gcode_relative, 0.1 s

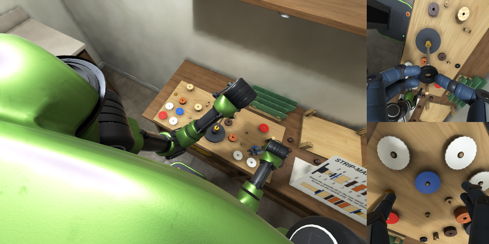R 483 -290 73, 10 12 -99, -77 64 0, 121, tips 0 -70 146, 12 69 147, -12 69 147. L 466 -1 335, 3 -9 -100, 97 26 0, 23, tips 0 20 129, 12 -20 131, -12 -21 131. Base. Camera 85 28 911, 35 20 -91, 50 -87 0

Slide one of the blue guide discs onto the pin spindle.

T1 G91 G1 X-0.6 Y-0.3 Z-2.7 A0.0 B0.0 C0.0 S103.6
T1 M100 (thumb) 0.0 3.3 -0.4
T1 M100 (index) 0.0 -3.5 -0.5
T1 M100 (middle) 0.0 -3.5 -0.5
T2 G91 G1 X0.3 Y0.1 Z-0.3 A-0.2 B-0.4 C0.0 S8.2
